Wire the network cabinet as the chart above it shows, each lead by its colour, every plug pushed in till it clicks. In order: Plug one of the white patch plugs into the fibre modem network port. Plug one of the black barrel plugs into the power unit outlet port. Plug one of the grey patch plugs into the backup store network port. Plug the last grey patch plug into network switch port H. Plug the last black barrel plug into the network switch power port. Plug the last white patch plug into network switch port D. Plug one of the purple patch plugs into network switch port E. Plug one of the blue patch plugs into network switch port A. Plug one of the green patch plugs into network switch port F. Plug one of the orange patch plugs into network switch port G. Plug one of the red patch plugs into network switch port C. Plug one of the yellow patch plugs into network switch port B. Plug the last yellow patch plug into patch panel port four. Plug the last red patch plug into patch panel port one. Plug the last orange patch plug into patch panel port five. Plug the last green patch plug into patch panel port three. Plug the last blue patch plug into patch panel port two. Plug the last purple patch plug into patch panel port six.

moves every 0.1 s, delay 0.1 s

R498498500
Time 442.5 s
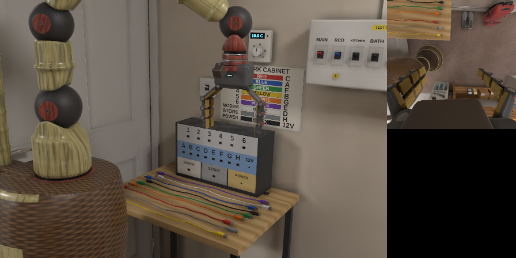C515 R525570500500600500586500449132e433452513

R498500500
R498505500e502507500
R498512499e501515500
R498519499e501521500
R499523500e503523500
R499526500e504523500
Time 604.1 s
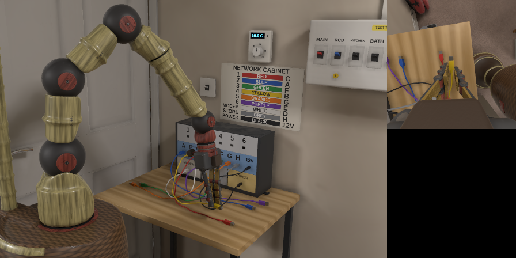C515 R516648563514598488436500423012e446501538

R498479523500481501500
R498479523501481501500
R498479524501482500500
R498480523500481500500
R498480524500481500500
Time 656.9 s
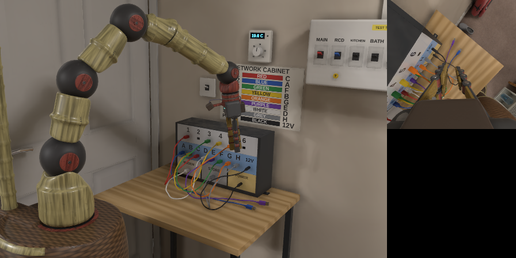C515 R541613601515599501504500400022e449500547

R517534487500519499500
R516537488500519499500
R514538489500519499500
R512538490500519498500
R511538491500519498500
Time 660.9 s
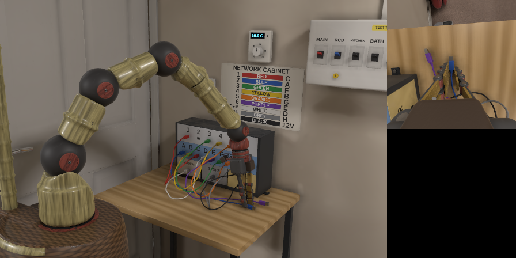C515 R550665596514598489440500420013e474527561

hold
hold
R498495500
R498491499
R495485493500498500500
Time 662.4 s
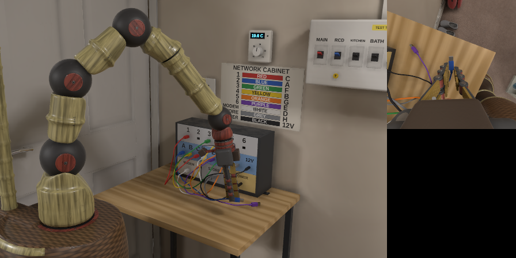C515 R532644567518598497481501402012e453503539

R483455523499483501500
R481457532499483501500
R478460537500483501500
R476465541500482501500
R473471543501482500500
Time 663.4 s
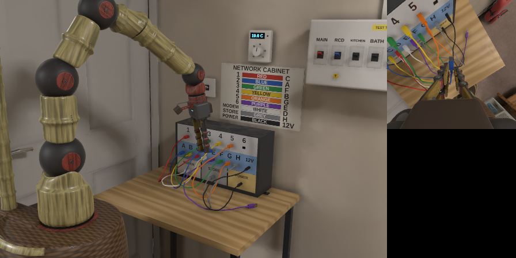C515 R510613601517598506539499408012e430492538

R476485552501483501500
R478489553501483501500
R481492555501482500500
R484500552501482500500
R488507549501484501500
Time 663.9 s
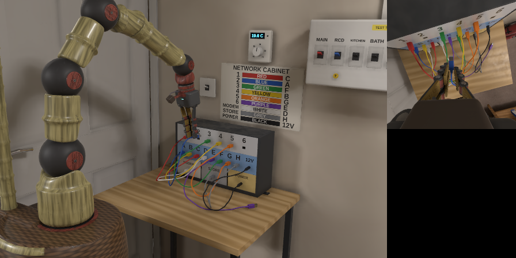C515 R498606631513599511568499427012e429493547

R494514541501486501500
R499517533501489500500
R502517522502493500500
R504514514
R504509507501499500500
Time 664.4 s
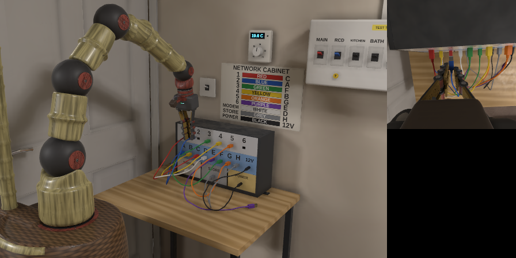C515 R496615649510599513581500441012e434499560

R502504504
R501500502
hold
hold
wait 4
R501499498
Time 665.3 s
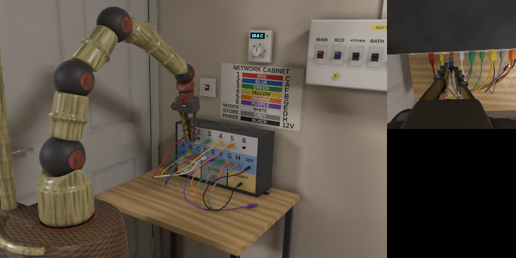C515 R497617650510599514581500442012e436501563

Re503498504
hold
hold
hold
R501498499501498499500
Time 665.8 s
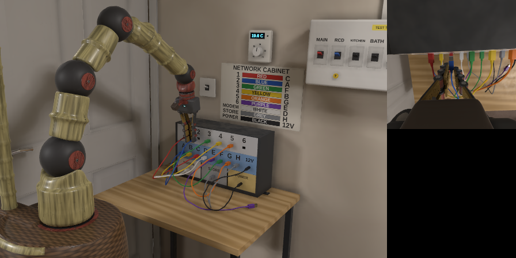C515 R497617650510599514581500442012e436501563

R502498499502498498500
R503498501
R503498502
R503499503500499500500
R503499503
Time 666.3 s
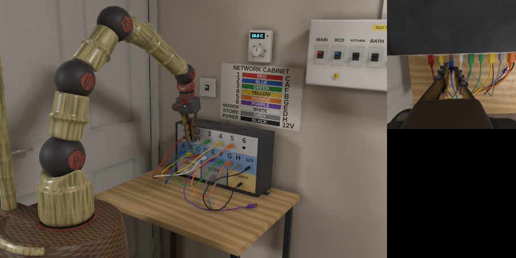C515 R498617651512598515582499443012e436501563

R503498504
R504497504
R505497506
R506497508
R507497509
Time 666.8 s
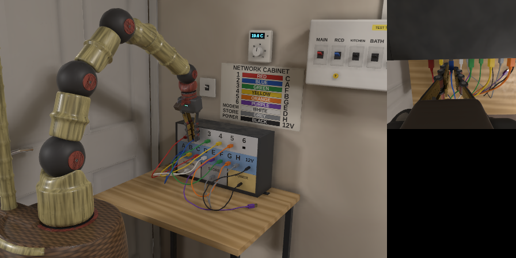C515 R500617653511598515583499444012e438502565

R507497509
R506497508
hold
R503497503
R501498500
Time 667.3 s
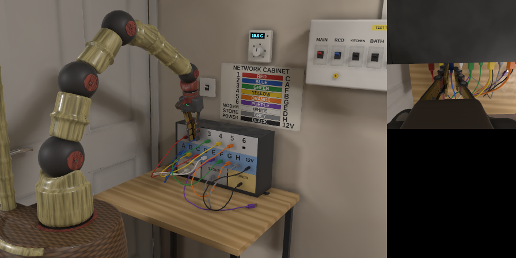C515 R501617655510599514583499444012e440504568

R499498498
R499498497
R498498497
hold
hold
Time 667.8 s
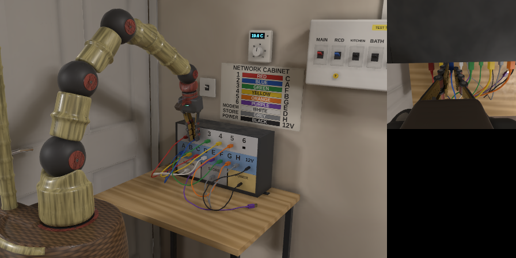C515 R501617654511598516583499444012e438503566

R499498497500500500510
hold
hold
R499498498
hold
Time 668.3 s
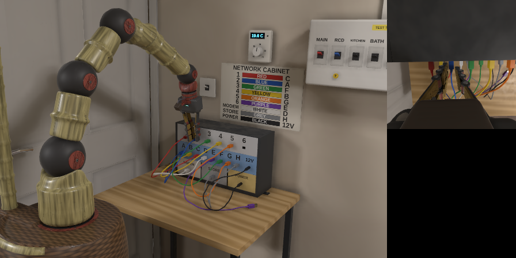C515 R500617654512598516583499444019e438502565

hold
R500497499
R499493497
R500487493500501500500
R501481487500502500500
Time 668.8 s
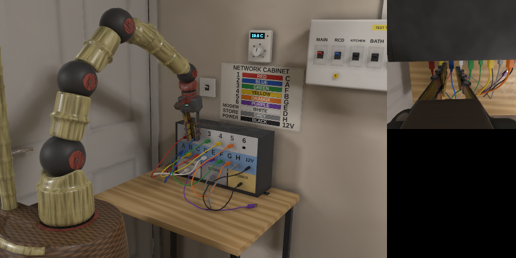C515 R500616654512598515583499444022e438502565

R504479479501504501500
R509480470501506501500
R515485462500507501500
R521491456500508501500
R527496454500508501500
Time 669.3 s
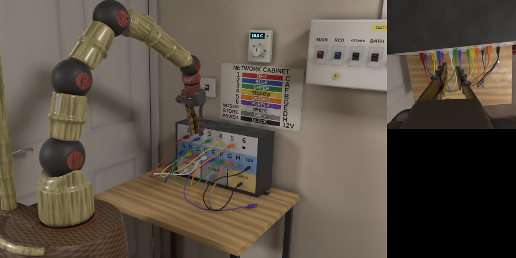C515 R504607642512598516578500437022e435497556

R531498454500508501500
R534498457500508501500
R536499459500509501500
R538500462500509501500
R540501464500508501500
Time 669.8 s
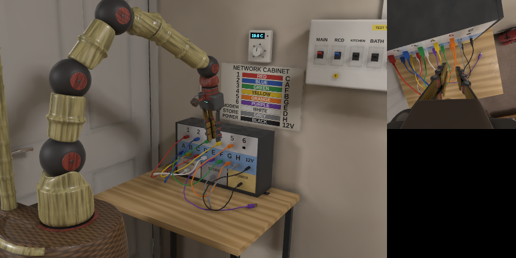C515 R520607620512598515568503426022e439495547

R540505468500508501500
R538511471500508500500
R533522475500509500500
R529531480501509500500
R525540484501509500500
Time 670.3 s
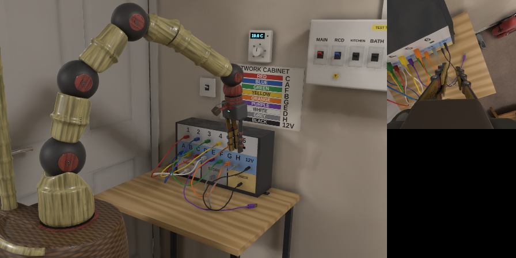C515 R541612604512598514556505417022e451499545

R522544487501508500500
R519547489501508500500
R518548491501508499500
R515548493501508499500
R512547495501508499500
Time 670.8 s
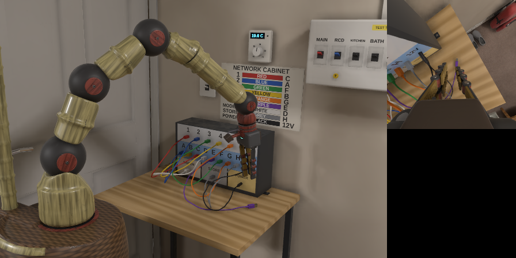C515 R554638596512598514541508409022e465510547

R510541496500507500500
R507533497500505500500
R503523498
R500513499
R499504500
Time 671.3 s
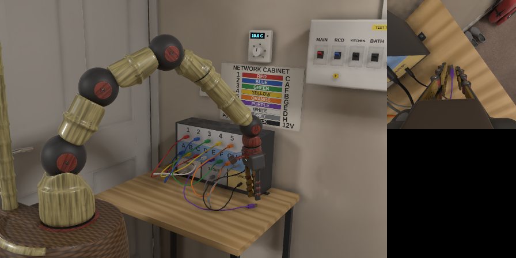C515 R559657595513598513533509406022e476521551

hold
hold
R499499500
hold
R498499500
hold
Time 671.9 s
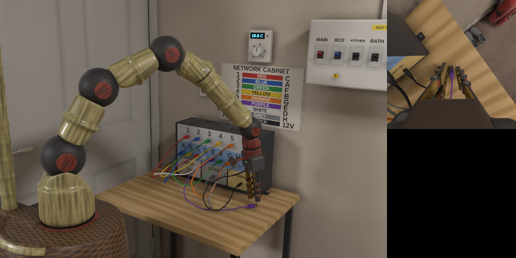C515 R559658595513598514533509406022e476522551

hold
R498498500
hold
hold
R499503500
R498508500501500499500
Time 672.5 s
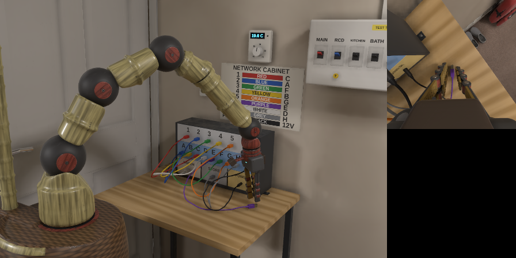C515 R558658595513598514533509406022e476522551

R493513499
R489512497
R484508495
R483504493
R487502495
